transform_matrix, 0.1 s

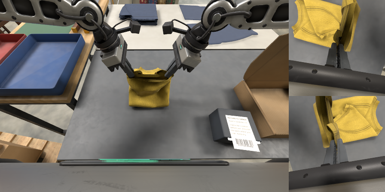R 405 -89 153, 0 37 -93, 100 0 0, 5. L 406 50 154, 0 -38 -93, -100 0 1, 4. Base. Head 0 58. Camera 108 0 468, 53 0 -85, 0 -100 0
right matrix: 0.000 1.000 0.000 0.405 0.927 0.000 0.375 -0.089 0.375 0.000 -0.927 0.153; gripper: 0.005
left matrix: 0.003 -1.000 -0.005 0.406 -0.926 -0.001 -0.377 0.050 0.377 0.006 -0.926 0.154; gripper: 0.004
base: 0.000 0.000 0.000
head: -0.001 1.014

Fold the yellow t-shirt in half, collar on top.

right matrix: 0.006 1.000 -0.016 0.428 0.927 0.000 0.375 -0.089 0.375 -0.018 -0.927 0.141; gripper: 0.000
left matrix: 0.008 -1.000 -0.020 0.429 -0.926 0.000 -0.377 0.050 0.377 0.021 -0.926 0.142; gripper: 0.000
head: -0.001 1.012
